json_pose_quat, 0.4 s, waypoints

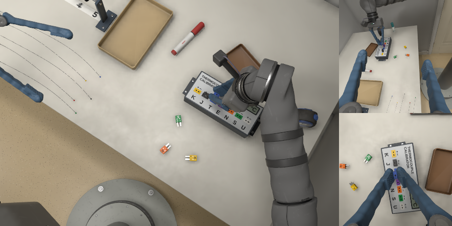R 566 59 103, -7 34 -94, 98 19 0, 6. L 310 311 332, 38 -78 -49, -91 -22 -36, 124. Camera 293 -29 963, 17 16 -97, 70 -72 0
{"right": {"position": [0.566, 0.059, 0.103], "rotation": [0.135, -0.625, -0.761, -0.110], "gripper": 0.006}, "left": {"position": [0.310, 0.311, 0.332], "rotation": [0.170, 0.618, -0.602, 0.476], "gripper": 0.124}}

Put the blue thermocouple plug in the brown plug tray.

{"right": {"position": [0.660, 0.061, 0.103], "rotation": [0.064, -0.605, -0.770, -0.195], "gripper": 0.000}}
